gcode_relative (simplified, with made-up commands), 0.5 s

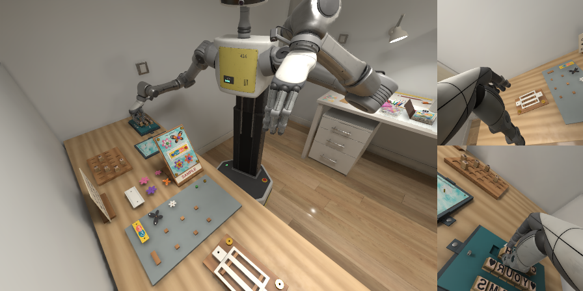R 378 -623 61, -2 1 -100, 95 -30 -2, 4, tips 16 36 134, 17 65 135, 7 49 68, -11 46 60. L 593 356 474, 0 0 -100, -100 0 0, 104, tips 9 10 133, 25 -112 135, 7 -113 135, -11 -113 131. Base. Camera 1015 451 712, -65 -43 -63, -52 85 -4

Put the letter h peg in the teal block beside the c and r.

T1 G91 G1 X1.1 Y-1.6 Z-7.4 A-0.1 B-0.1 C-0.2 S0.0
